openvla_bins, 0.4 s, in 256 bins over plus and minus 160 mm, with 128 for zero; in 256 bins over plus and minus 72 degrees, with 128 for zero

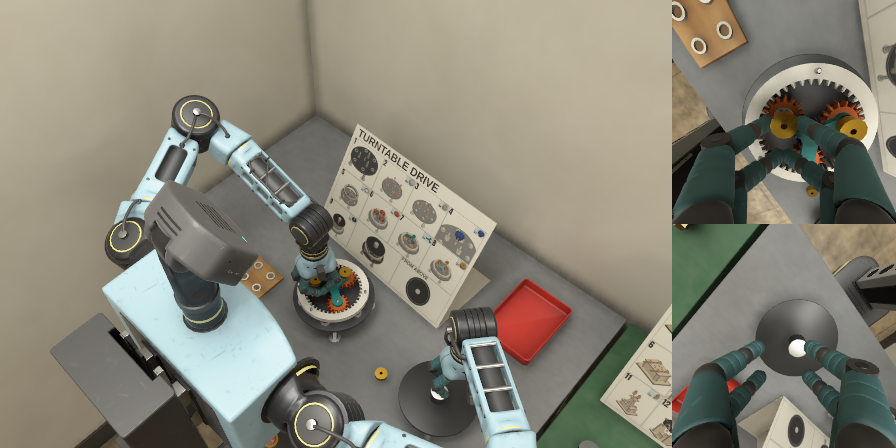R 236 307 1222, 4 61 79, -100 7 -1, 40, tips 19 -27 131, 19 28 131, -19 28 131, -19 -28 131. L -40 138 1421, 4 62 79, 94 -28 18, 21, tips 20 18 130, 19 -19 131, -19 -6 127, -19 6 127. Base. Camera 1310, -4 -61 -79

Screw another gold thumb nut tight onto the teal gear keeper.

86 126 161 126 97 88 78 128 128 128 128 127 128 128 128 128 128 129 128 127 121 120 128 128 128 65 128 131 128 128 123 128 128 126 128 128 133 128 128 128 128
